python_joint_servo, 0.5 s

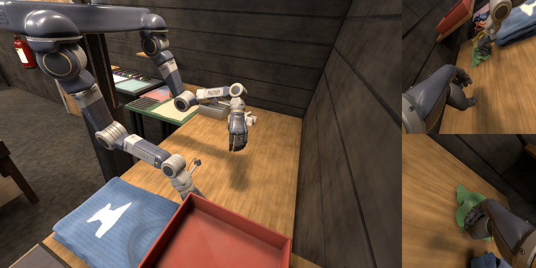R joints -43 17 46 71 -21 -44 14, 547 -162 819, 4 -1 -100, 98 -17 4, 0, tips 17 45 120, 21 55 124, 4 58 124, -13 58 121, -27 58 109. L joints 10 33 -10 76 42 -88 -59, 547 113 984, 3 -6 -100, -43 90 -7, 34, tips 15 -22 124, 21 -71 125, 4 -72 125, -12 -72 122, -28 -75 109. Torso joints 711. Base. Camera 701 -535 1469, -36 75 -55, 89 46 5
right.servo_j([-0.753, 0.289, 0.806, 1.242, -0.361, -0.774, 0.237])
right.gripper.move(0.000)
right.move_thumb(0.017, 0.045, 0.120)
right.move_index(0.021, 0.055, 0.124)
right.move_middle(0.004, 0.058, 0.124)
right.move_ring(-0.013, 0.058, 0.121)
right.move_little(-0.027, 0.058, 0.109)
left.servo_j([0.175, 0.582, -0.182, 1.318, 0.738, -1.536, -1.022])
left.gripper.move(0.034)
left.move_thumb(0.015, -0.022, 0.124)
left.move_index(0.021, -0.071, 0.125)
left.move_middle(0.004, -0.072, 0.125)
left.move_ring(-0.012, -0.072, 0.122)
left.move_little(-0.028, -0.075, 0.109)
torso.move(0.711)
base.move(0.000, 0.000, 0.000)

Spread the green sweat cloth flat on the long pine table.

right.servo_j([-0.740, 0.298, 0.808, 1.221, -0.357, -0.773, 0.227])
right.move_thumb(0.017, 0.051, 0.119)
right.move_index(0.020, 0.049, 0.122)
right.move_middle(0.004, 0.056, 0.124)
right.move_ring(-0.013, 0.054, 0.122)
right.move_little(-0.028, 0.055, 0.109)
left.servo_j([0.174, 0.585, -0.183, 1.315, 0.738, -1.535, -1.022])
left.gripper.move(0.035)
left.move_index(0.021, -0.072, 0.125)
left.move_little(-0.027, -0.074, 0.109)
